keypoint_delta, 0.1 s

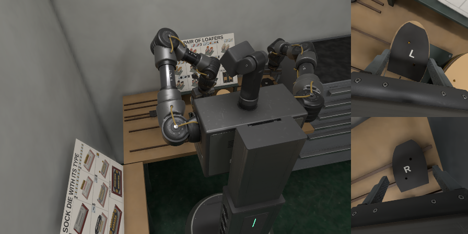R 553 1013 1350, 1 98 17, 100 0 -3, 96. L 72 886 1037, -14 92 36, 94 0 35, 82. Base. Camera 1057, -5 70 72, 100 7 0

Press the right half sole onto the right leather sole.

R500516500 L500510500491500497509500504 B500500500
